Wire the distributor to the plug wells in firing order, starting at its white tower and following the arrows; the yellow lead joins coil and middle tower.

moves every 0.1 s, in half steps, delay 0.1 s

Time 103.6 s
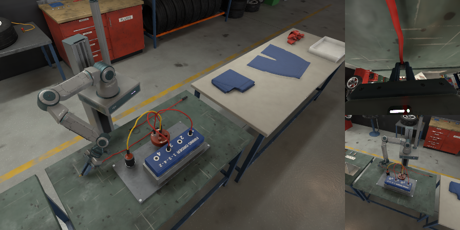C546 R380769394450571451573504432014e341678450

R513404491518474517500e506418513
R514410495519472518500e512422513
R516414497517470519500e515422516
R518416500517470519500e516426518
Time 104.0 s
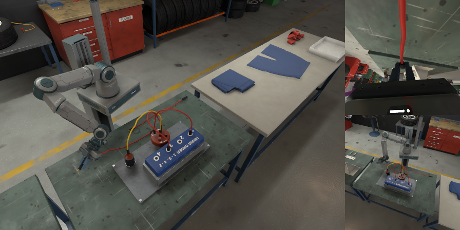C546 R383749392451571449584522450014e343661453

R522418504517470519500e519430521
R527418506520470519500e520432522
R529422511520470519500e523436522
R533424516517470519500e523438522
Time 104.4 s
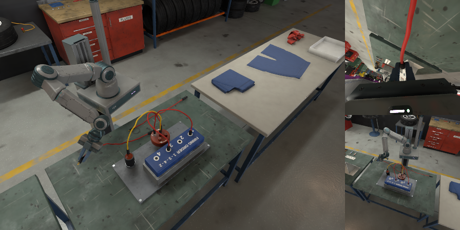C546 R388732394452571448588540473014e347647458

R538428522517470519500e526442523
R543432526517470519500e527446521
R546438534519470521500e530450521
R549444539517472519500e532454520
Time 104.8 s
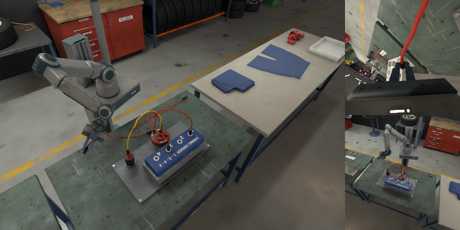C546 R397718399454571447584554498014e353635462

R554452545517472519500e533460516
R557460551517470519500e533464513
R557468554517470522500e536470510
R556474557517470522500e538474506
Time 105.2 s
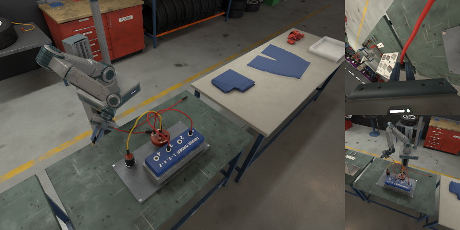C546 R408709410455570445573564523014e360627465

R558480558517472519500e541478504
R561484558517472519500e541480501
R559488560519470521500e545486497
R559490560517470522500e547488495
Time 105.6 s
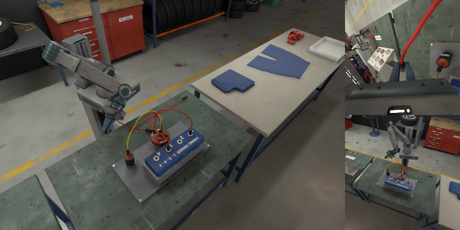C546 R421706422456570444555570545014e369623466

R559494560516470521500e550492493
R560498561516470521500e553496490
R560498561516470521500e557498489
R562502560516472521500e562502488
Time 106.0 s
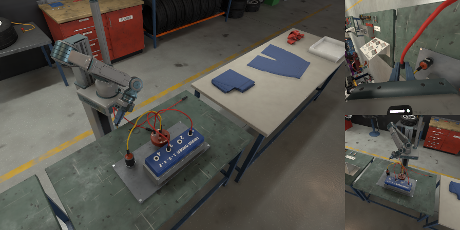C546 R433705435458570442532571563014e380622464

R562504560517472522500e566506487
R561506558517470522500e569504489
R561508558516470521500e576490507
R561510558516470521500e579490513
